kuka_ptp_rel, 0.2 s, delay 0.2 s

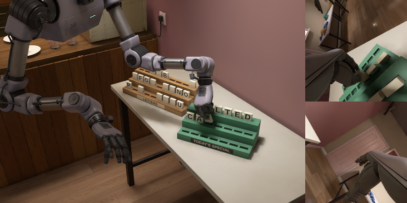R joints -22 16 126 145 50 -150, 422 -327 213, 38 -48 -79, 86 -13 49, 96, tips 15 -12 123, 26 105 124, 5 106 125, -16 106 122, -40 102 103. L joints 21 -3 78 23 -85 -99, 551 190 126, 32 19 -93, 5 98 21, 8, tips 15 -36 124, 21 -59 125, 5 -59 125, -12 -42 56, -28 -40 51. Torso joints 645. Base. Camera 975 -1012 965, -43 74 -52, 87 48 -4

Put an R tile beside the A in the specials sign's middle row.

R: PTP_REL {A1 0.00, A2 -0.06, A3 0.00, A4 -0.02, A5 -0.02, A6 -0.03}
L: PTP_REL {A1 0.16, A2 0.58, A3 -0.93, A4 1.40, A5 0.56, A6 -0.80}
L: GRIP(0.0)
